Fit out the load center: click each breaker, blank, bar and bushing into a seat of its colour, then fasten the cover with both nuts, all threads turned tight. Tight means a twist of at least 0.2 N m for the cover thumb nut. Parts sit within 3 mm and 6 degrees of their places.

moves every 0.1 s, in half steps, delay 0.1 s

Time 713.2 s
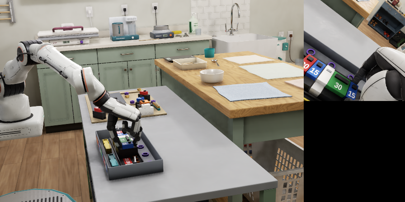C515 R469629587500600503597499524020t521539676i521596677m509564589r486560580l469559573e371550649

hold
R498496501
R498500501t501510498i501490498
Rt500503499i500497499
Rt500499500i500501500
Rt500499500i500501500
Rt500498500i500502500
Rt500497500i500502500
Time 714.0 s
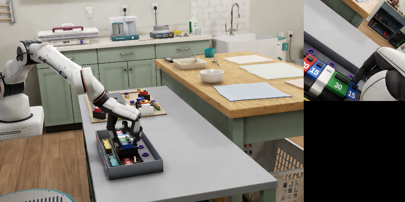C515 R469629587500600503597499524023t521537676i521599677m509564589r486560580l469559573e371549649

Rt500497500i500502500
Rt500497500
hold
hold
hold
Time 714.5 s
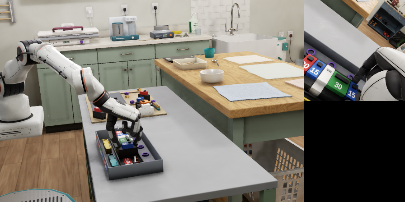C515 R469629587500600503597499524027t521534676i521600677m509564589r486560580l469559573e371549649

R498472506
R500446515500502500500
R504438547500504500500t500498500m500498506r500500504l500498503
R505452582500508500500t500497501i500501501m500499508r501498505l500496505
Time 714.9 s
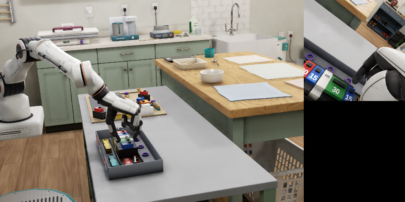C515 R469622589501600503597499522028t521534676i521601677m509564590r486560580l469559573e370547651

R507472612500512500500i500502501m499500508r501496506l500498507
R508488624500514500500m499500508r500498508l501499504
R508498631500514500500t501499500m500499507r499499506l501500502
R508496631500516500500m500499505r499501505l501500502
